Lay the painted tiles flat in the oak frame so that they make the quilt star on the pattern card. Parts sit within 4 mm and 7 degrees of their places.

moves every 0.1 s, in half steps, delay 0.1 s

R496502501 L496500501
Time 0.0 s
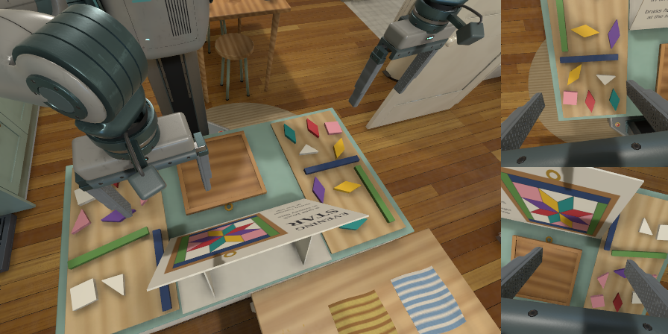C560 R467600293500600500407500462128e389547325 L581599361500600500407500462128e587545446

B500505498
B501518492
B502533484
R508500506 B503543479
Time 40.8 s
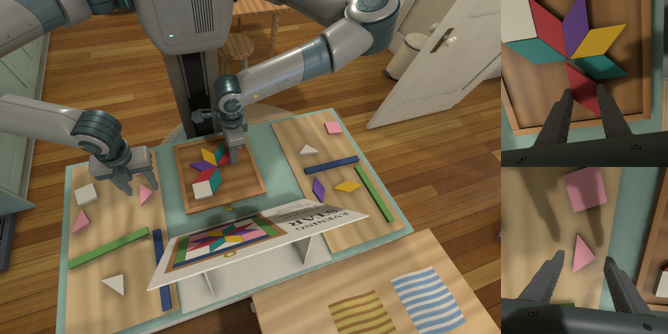C560 R428664325500600500596500527062e346579341 L492666358500600500469500595036e567568383

R502502501
hold
hold
R502516501500500500488 L501516504
R502532501 L501530504
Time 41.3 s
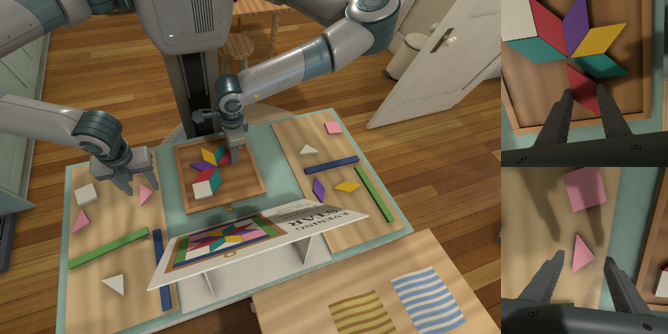C560 R428665325500600500596500527062e347579341 L492666358500600500469500595036e567568383

R501540502 L499536504
R501538502 L497530503498500501500
R501526502 L497522505
R501516504 L497516505
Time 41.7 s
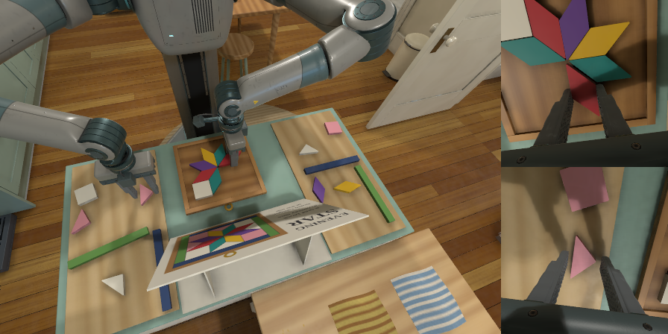C560 R428670325500600500596500527050e347582341 L492671358500600500469500595036e566571383

hold
hold
R501502502
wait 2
R501502502500500500460 L502502501500500500514
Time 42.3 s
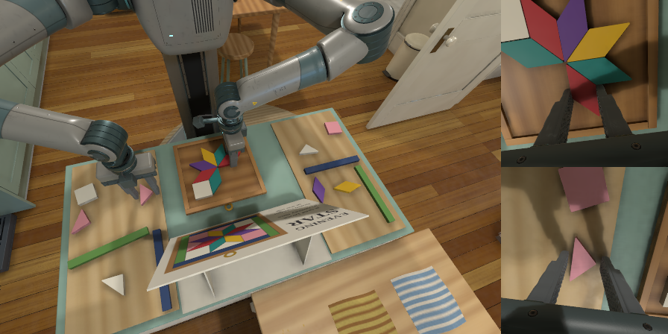C560 R428672325500600500596500527050e347583341 L492672358500600500469500595036e566573382

R501500502500500500460
R501500502500500500464
hold
R501490504 L501490504
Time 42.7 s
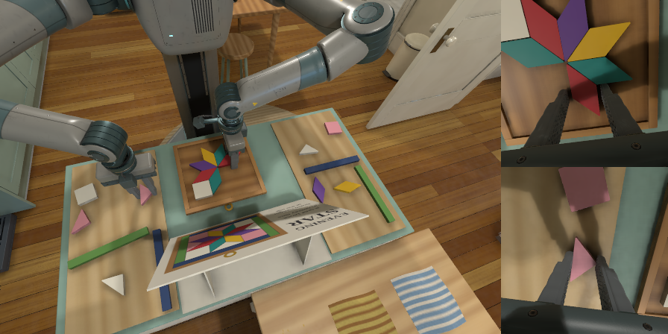C560 R428672325500600500596500527035e347583341 L492672358500600500469500595050e566573382

R501470504e502478499 L501472504e503492503
R508450506e502468499 L514450498500496500500e516462514
R520436511501500498500e505462497 L535436491500486500500e528448526
R532440520503498495500 L567436478500476500500
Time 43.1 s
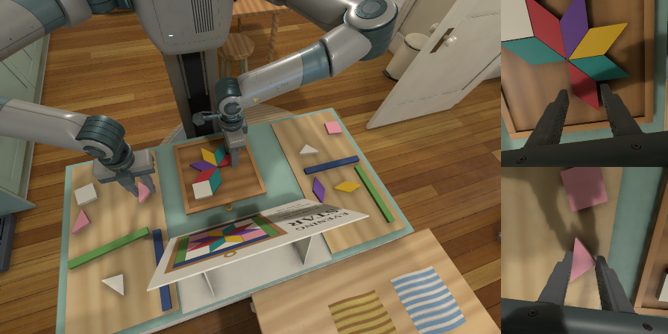C560 R428667325501600500596500527035e347580341 L493667358500600500468500595050e567571383

R547452527502498491500 L593450467500464500500
R554470533504498491500 L613470459501456502500
R559486536503498489500 L622486455500452500500
R561494535503498489500 L624496454500450500500
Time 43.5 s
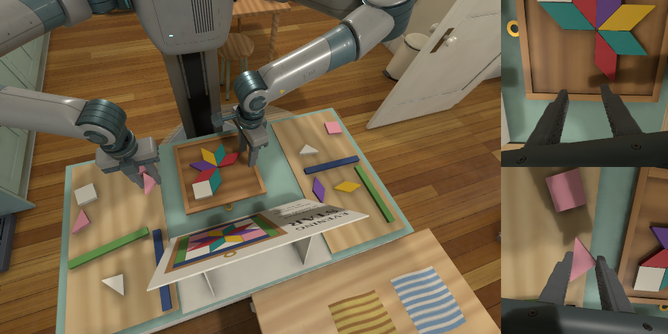C560 R435659329505600501596495528035e349577340 L507659352500600500451500587050e576564390

R561498535503498489500 L624500454500450500500e550502547
R559500536503498489500 L625502456500450500500
R559500536505498488500 L625502456498452499500
R559500536505498488500e534504487 L625500456498452499500
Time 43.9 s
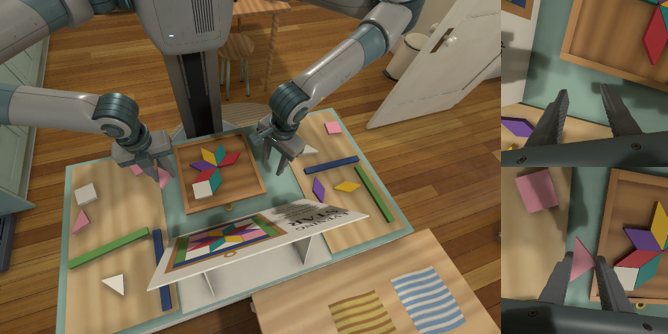C560 R445659334511599503595489529035e354578338 L527659344499600500429499570050e585565398

R561500535505498488500e536500486 L624500454499452498500
R559506536503498489500e534508487 L624506454500450500500
R559518536503498489500e536518486 L624518454500450500500
R554528533503498489500 L613528459499454498500
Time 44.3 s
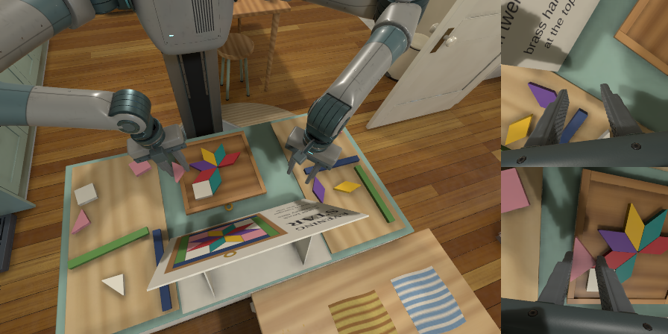C560 R455659340517598506594482529035e359579336 L547659336499600500412499548050e591567404

R545532527 L596534466499462498500
R530528521500500494500 L566528476498474499500
R516518512 L536520488498486499500
hold
